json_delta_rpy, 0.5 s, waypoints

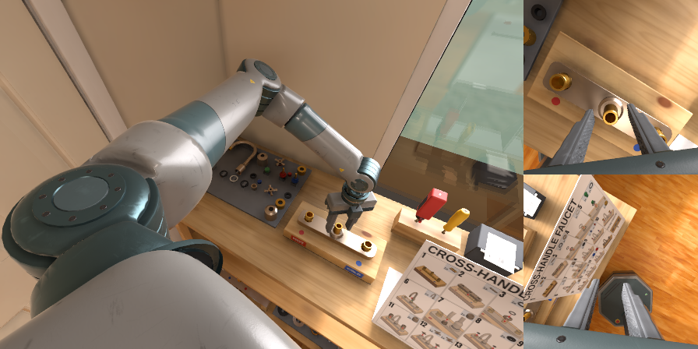R 464 -277 406, 0 0 -100, -82 -58 0, 40. L 568 184 102, 0 1 -100, 81 -58 0, 57. Base. Head 47 48. Camera 110 57 815, 45 49 -75, 73 -68 0

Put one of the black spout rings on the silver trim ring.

{"right": {"position": {"x": -0.5, "y": -0.1, "z": 0.2}, "rotation": {"roll": 0.0, "pitch": -0.1, "yaw": 0.0}}, "left": {"position": {"x": -15.8, "y": 84.4, "z": 31.4}, "rotation": {"roll": 0.1, "pitch": -0.1, "yaw": -0.5}, "grip": 0.44}, "base": {"forward": -0.1, "left": 0.2, "turn_left": 0.0}}
